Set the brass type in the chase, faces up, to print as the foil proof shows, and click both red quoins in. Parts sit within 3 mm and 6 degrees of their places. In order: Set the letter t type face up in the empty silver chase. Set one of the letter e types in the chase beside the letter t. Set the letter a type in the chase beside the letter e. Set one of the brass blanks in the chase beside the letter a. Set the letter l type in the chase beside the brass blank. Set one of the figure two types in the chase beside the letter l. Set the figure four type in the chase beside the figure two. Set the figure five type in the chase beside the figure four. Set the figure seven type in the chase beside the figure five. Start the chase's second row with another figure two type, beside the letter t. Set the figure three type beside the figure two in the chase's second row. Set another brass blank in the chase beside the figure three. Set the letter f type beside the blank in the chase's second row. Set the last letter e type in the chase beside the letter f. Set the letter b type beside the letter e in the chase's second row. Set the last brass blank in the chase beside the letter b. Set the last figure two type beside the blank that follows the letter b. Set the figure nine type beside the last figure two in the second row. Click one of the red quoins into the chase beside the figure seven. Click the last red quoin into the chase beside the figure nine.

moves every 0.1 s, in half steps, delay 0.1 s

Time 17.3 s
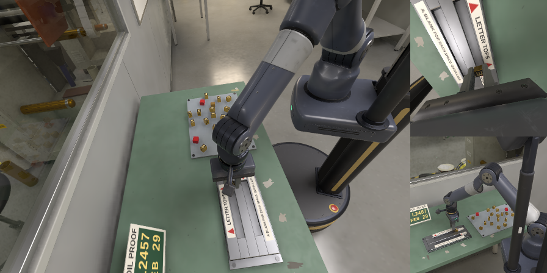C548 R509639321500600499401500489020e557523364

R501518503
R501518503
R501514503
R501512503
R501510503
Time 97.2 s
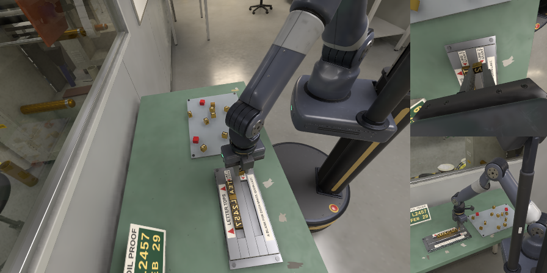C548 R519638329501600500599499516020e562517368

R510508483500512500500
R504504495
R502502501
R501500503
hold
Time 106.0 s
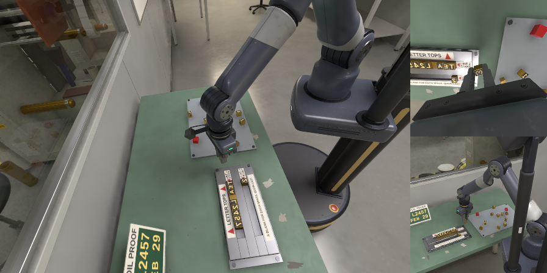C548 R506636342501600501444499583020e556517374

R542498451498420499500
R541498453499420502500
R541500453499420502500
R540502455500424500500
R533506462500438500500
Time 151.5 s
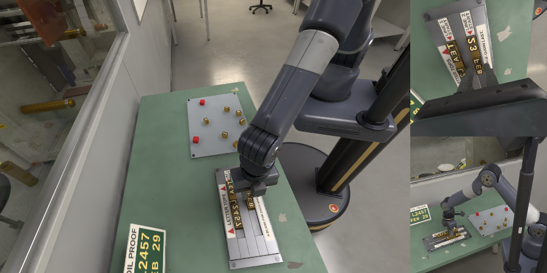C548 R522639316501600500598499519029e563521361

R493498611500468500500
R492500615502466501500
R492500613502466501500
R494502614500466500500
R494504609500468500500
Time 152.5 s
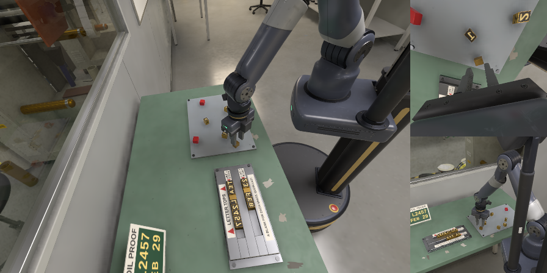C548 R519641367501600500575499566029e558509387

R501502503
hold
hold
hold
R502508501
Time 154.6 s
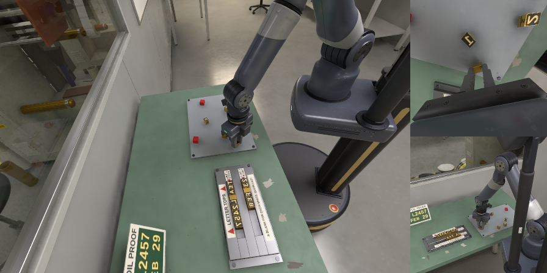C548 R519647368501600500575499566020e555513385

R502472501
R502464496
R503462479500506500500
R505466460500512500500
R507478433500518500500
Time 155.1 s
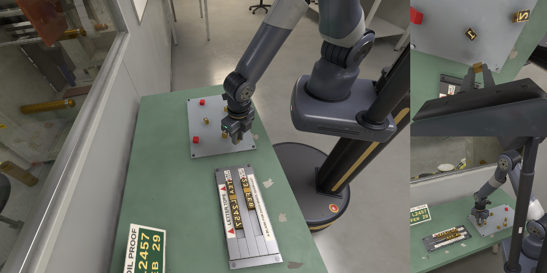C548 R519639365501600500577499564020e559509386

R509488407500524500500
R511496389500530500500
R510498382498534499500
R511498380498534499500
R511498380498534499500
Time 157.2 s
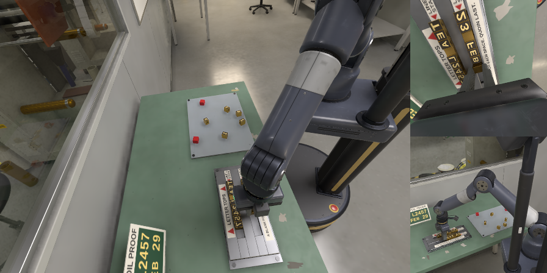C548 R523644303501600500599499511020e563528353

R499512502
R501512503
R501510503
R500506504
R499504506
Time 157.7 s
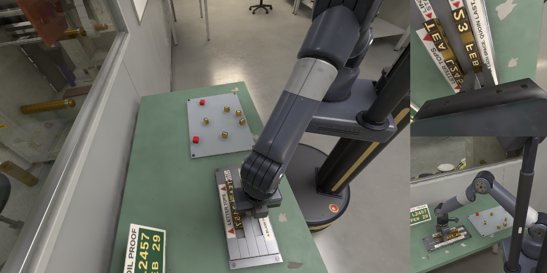C548 R523647303501600500599499511020e562530352

hold
R500500504
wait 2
R501500503500500500510
R501500503500500500509
hold
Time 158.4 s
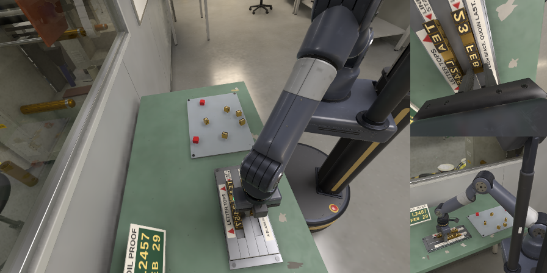C548 R523648304501600500599499511029e562530352

R502496501
R502490501
R502484501
R501476503
R501468507
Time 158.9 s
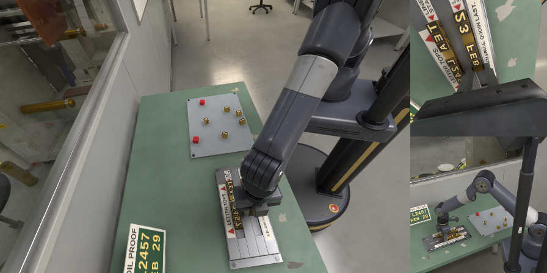C548 R523645304501600500599499511029e562529353

R503466523500498500500
R503472546500494500500
R502482573500490500500
R503490598500488500500
R505496614500486500500
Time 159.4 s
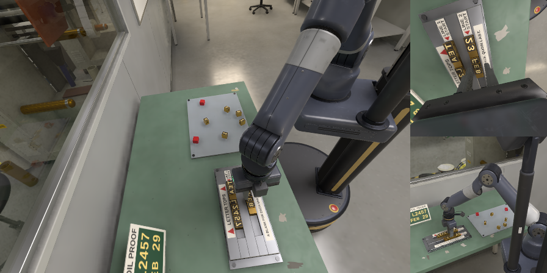C548 R524639316501600500599499517029e564521360

R504498625502484501500
R505500628502484501500
R507500629500484500500
R506500626500484500500
R505498628502484501500
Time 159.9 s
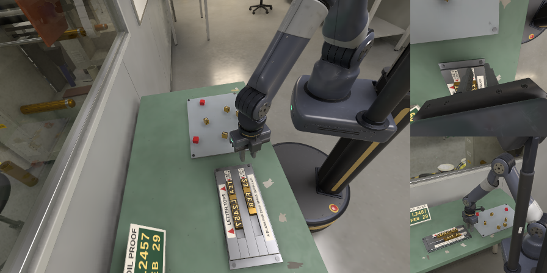C548 R525639353501600499595499532029e564509380

R504498627502484501500
R504500625502484501500
R505502623502484501500
R505504619502484501500
R504508601500488500500
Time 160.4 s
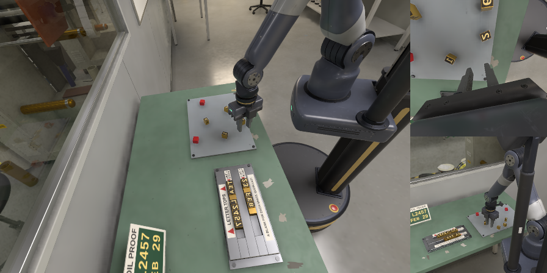C548 R526639383501600500589500545029e563504394

R504510579500490500500
R502510549502494501500
R500508524
hold
R501502503
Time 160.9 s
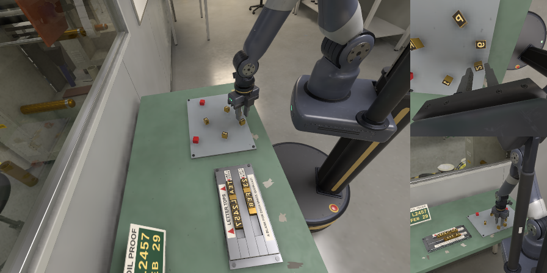C548 R527641398500600500586500551029e560504404

hold
hold
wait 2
R500508500
R499516502
R501520503
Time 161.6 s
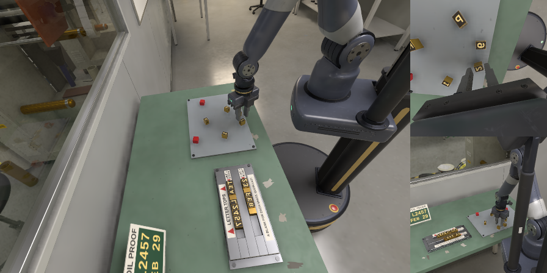C548 R527642398500600500586500550029e560505403

R502518501
R502512501
R500506500
R502502501500498500500
R502500501
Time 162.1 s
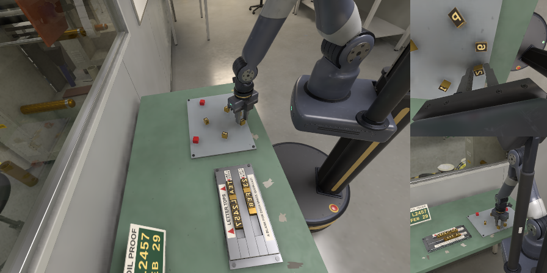C548 R527646398501600500586500550029e556508403

hold
R501500503500500500471
hold
hold
hold
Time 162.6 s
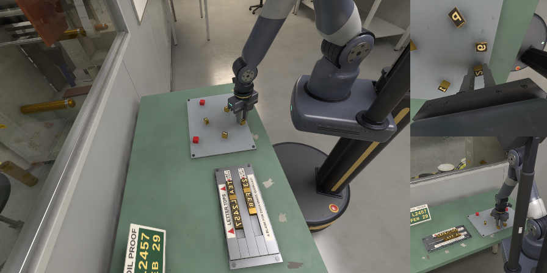C548 R527647398501600500586499551020e555508403

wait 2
R500492500
R500482500
R503470499
R503464497500498500500
R501462483500486500500
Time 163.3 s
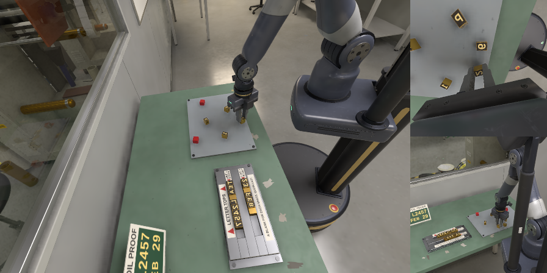C548 R527643398501600500586499551020e559506403

R500468467500474500500
R500478443500456500500
R498488422500438500500
R499496407498426499500
R499498401497420501500
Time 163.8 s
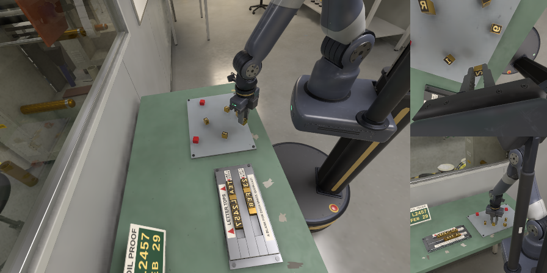C548 R526636386501600501565499576020e565503397

R498498398497420501500
R498500398498420499500
R498500398500418500500
R500498399499420502500
R497496400497420501500
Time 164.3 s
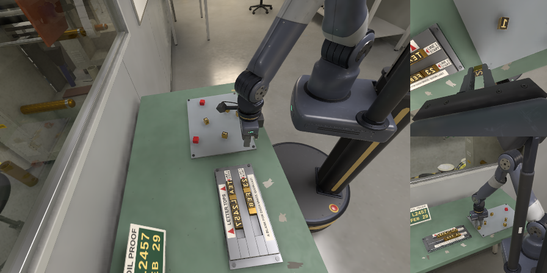C548 R525636355500600501487499599020e565507380

R498498398498418499500
R498498398500420500500
R498498398500420500500
R498498398500418500500
R497498400499420502500
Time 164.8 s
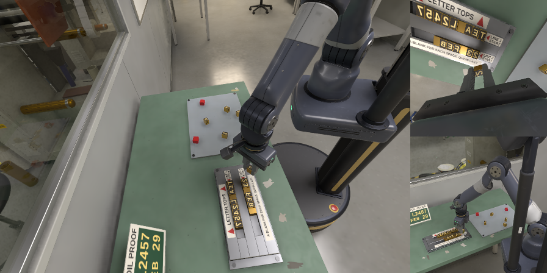C548 R525636327500600501422500562020e565515366

R499500401497420501500
R499504405498424499500
R498508422500436500500
R499508440499450502500
R500508462499470502500
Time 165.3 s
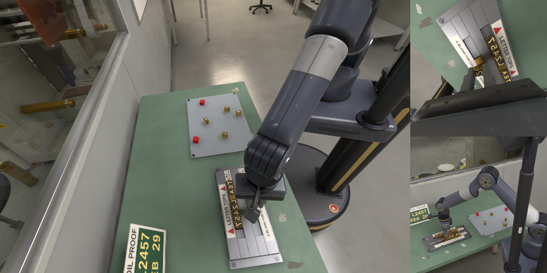C548 R524638302500600501400500499020e565526354

R499508482500486500500
R500506496
hold
R501500503
hold
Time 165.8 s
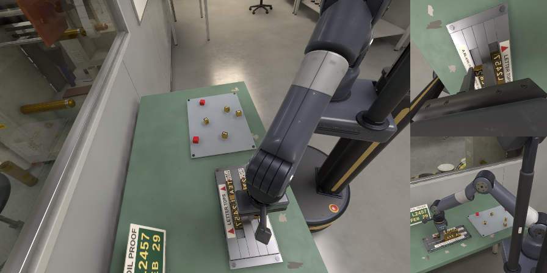C548 R524640298500600501401500489020e565528352

hold
hold
R501504503
R501512503
R501518503
R501518503
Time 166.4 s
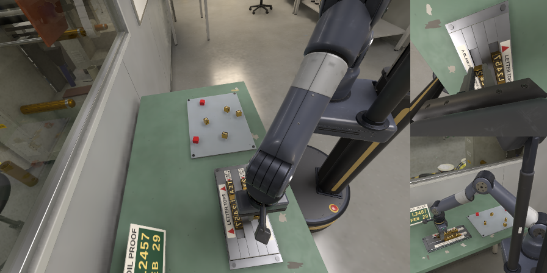C548 R524641299500600501401500489020e564529351

R501514503
R501512503
R501512503
R501510503
R500508504
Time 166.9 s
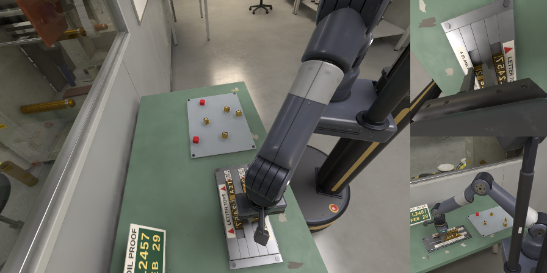C548 R524646299500600501401500489020e563531350

R499504506
R499500506
hold
hold
R501500503500500500510
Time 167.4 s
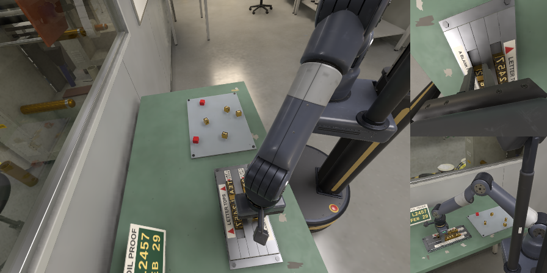C548 R524647299500600500401500489020e563532350

R501500503500500500509
R502498501
R502496501
R502492501
R501486503
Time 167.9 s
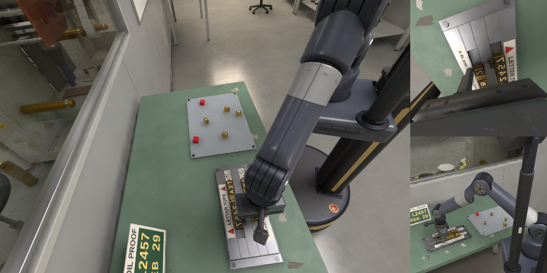C548 R524647299500600500401500489029e563532350

R501476503
R501468507
R501468522
R502474545500498500500
R501482575500496500500
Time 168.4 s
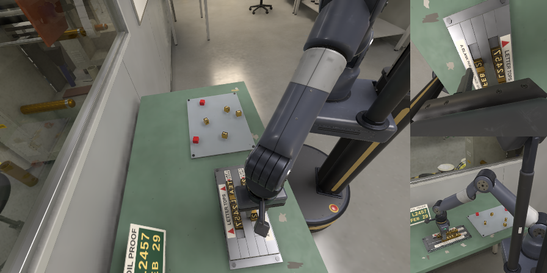C548 R524640303500600500401500489029e564527353

R501490599500496500500
R501496617500494500500
R502498626500494500500
R502500631500494500500
R503500629
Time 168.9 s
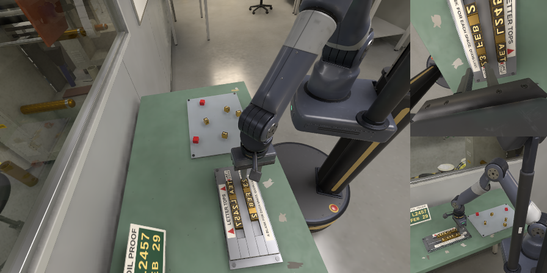C548 R524638332500600500401500484029e564515368

R504500631502496501500
R504500631502494501500
R502500631500494500500
R502498631500494500500
R502498631502494501500
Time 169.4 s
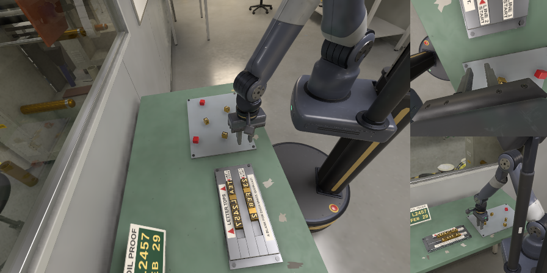C548 R525639367500600499402500479029e563507386

R502500631502494501500
R501502628503494499500
R501504623503496499500
R501506604502496501500
R502510578502496501500
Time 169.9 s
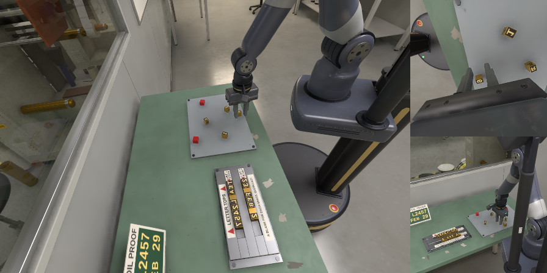C548 R526639403500600499403500474029e561503407

R500510548
R500508524
R500504509
R500502504
hold
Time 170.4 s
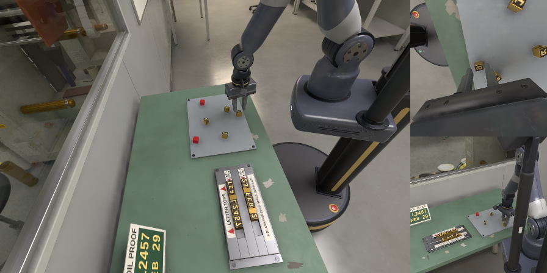C548 R526641410500600500404500473029e560504411

hold
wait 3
R501500498
hold
hold
hold
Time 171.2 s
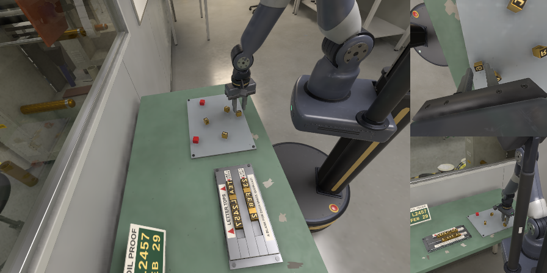C548 R525641410500600500404500473029e559505411

R502508501
R502516501
R502520501
R502518501
R502512501
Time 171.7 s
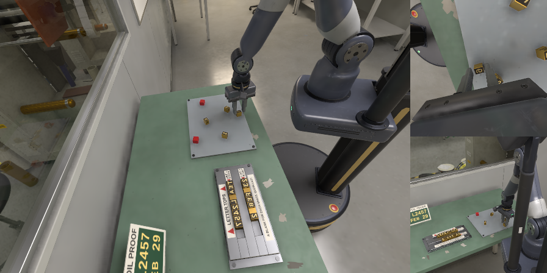C548 R525645410500600500404500473029e557506410

R502508501
hold
hold
R500498500500500500471
hold
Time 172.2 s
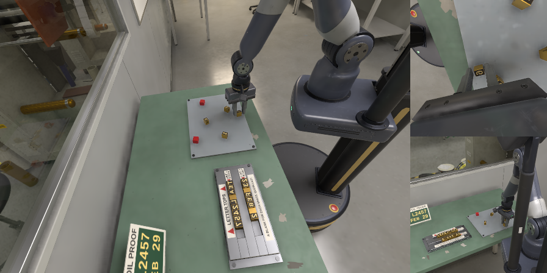C548 R526647410500600500404500473028e555508410

hold
hold
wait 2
R501492503
R502482501
R503470499
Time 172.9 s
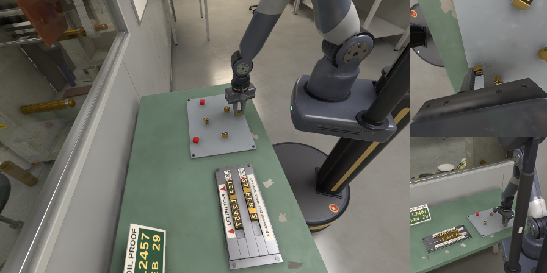C548 R525646410500600500404500473020e556507410

R502464496
R502462481
R502468461
R502478433500502500500
R500488410498504499500
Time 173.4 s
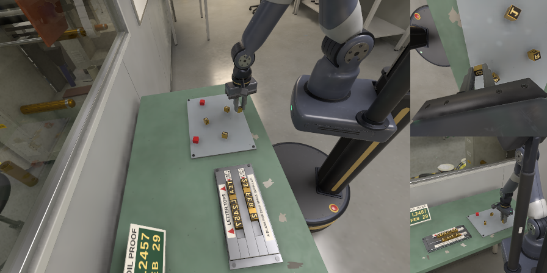C548 R526638405500600500404500473020e563502408

R499496392498506499500
R500500384
R500500379499504502500
R501498382498506499500
R501498382498506499500
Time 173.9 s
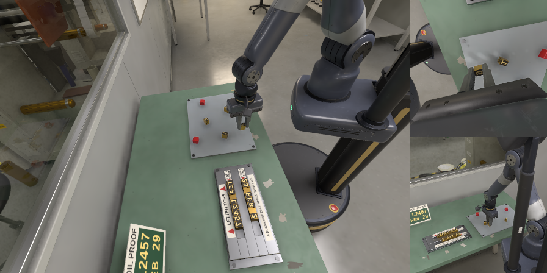C548 R525636373500600501402500478020e565505389

R499498381498504499500
R499500381498504499500
R499500381497506501500
R501498382499506502500
R501496382500504500500
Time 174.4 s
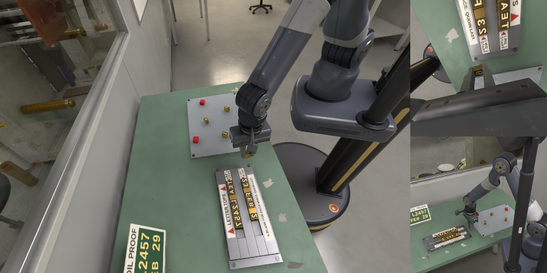C548 R525636341500600500401500483020e565511373

R499498381498504499500
R499500383498504499500
R500500385498504499500
R502502391497506501500
R500506408
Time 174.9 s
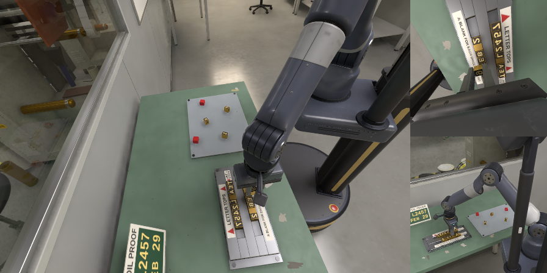C548 R524637308500600500401500487020e565523356

R499510429499502502500
R499510458500502500500
R500510480
R500506496
hold
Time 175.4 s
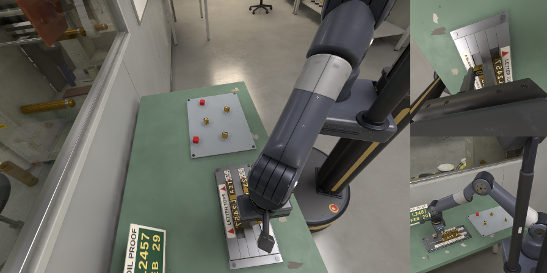C548 R524640294500600501401500489020e565530350

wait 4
R501498503
hold
hold
R501504503
R501512503
R501518503
